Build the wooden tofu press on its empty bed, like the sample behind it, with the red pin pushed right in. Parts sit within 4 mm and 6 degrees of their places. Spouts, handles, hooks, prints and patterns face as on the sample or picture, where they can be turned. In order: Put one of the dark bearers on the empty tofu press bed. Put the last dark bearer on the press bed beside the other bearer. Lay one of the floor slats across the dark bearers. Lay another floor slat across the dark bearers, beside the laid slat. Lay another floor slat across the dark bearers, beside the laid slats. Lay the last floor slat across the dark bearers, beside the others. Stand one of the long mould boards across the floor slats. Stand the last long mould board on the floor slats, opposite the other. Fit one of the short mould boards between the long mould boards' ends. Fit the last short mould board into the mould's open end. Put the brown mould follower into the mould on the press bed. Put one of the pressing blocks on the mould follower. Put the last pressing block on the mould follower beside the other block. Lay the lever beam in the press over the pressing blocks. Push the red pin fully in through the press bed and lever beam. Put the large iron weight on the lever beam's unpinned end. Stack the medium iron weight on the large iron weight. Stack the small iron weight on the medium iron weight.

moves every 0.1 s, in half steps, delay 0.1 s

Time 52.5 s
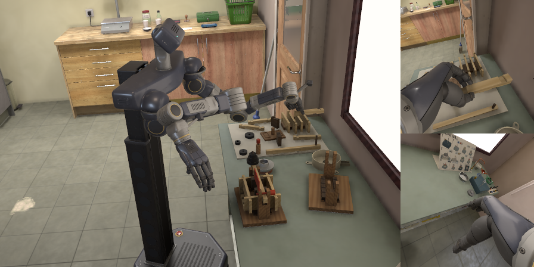C528 R487689522500600500564500423096t515488623i521606624m504606625r487607622l472604602e520651591 L616724710546588508515502401015t515469625i524439626m506438625r490457556l478458551e535719708

B499501495
B499502484
B498503471
B497505459
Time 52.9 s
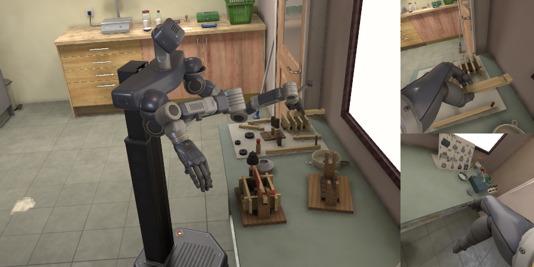C528 R484689522500600500563500422096t515488623i521606624m504606625r487607622l472604602e518651590 L617724707547588507513502401015t515469625i524439626m506438625r490457556l478458551e536719707

B495506448
B495507439
B495508433
B494509429
